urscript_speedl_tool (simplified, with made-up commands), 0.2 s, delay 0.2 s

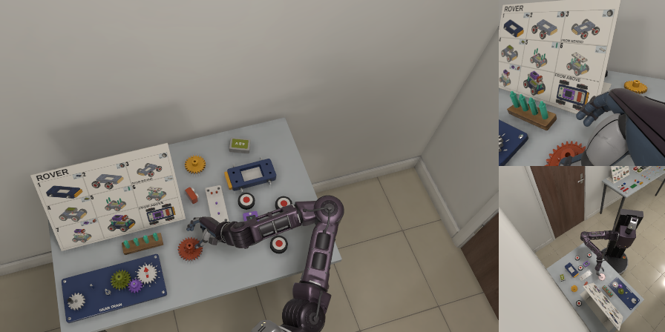R -143 1549 622, -61 76 -25, -38 0 93, 50, tips 12 8 105, 20 71 106, 5 70 105, -8 34 56, -18 33 50. Base. Camera 1646, 2 87 50, 100 -2 0

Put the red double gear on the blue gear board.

speedl(in_tool([-0.009, 0.003, 0.001, -0.01, 0.02, 0.03]), a=5)
rq_move(97)
set_thumb([0.000, 0.000, 0.000])
set_index([0.000, 0.000, 0.000])
set_middle([0.000, 0.000, 0.000])
set_ring([0.000, 0.000, 0.000])
set_little([0.000, 0.000, 0.000])
set_base([0.000, 0.000, 0.00])
